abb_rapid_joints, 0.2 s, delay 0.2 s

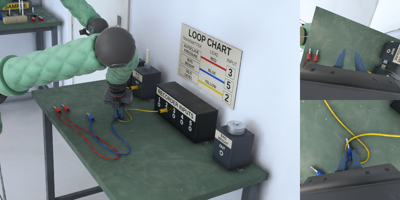R joints -38 124 22 133 87 -39 24, 607 -296 839, 26 23 -94, 66 -75 0, 14. L joints 123 15 -114 112 -67 87 -8, 618 -40 974, 2 34 -94, 100 -4 0, 28. Torso joints 526. Camera -408 -1695 1704, 59 70 -42, 78 -62 6
T_ROB_R: MoveAbsJ [-38.0,124.1,22.4,132.8,87.4,-38.6,23.6], vmax, fine, tool0;
T_ROB_R: g_MoveTo 13.5;
T_ROB_L: MoveAbsJ [123.2,15.2,-114.1,111.5,-66.7,86.8,-7.7], vmax, fine, tool0;
T_ROB_L: g_MoveTo 28.2;
Set_torso [526.1];

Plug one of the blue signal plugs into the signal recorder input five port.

T_ROB_R: MoveAbsJ [-36.9,123.7,22.2,133.1,88.2,-39.2,22.9], vmax, fine, tool0;
T_ROB_R: g_MoveTo 0.0;
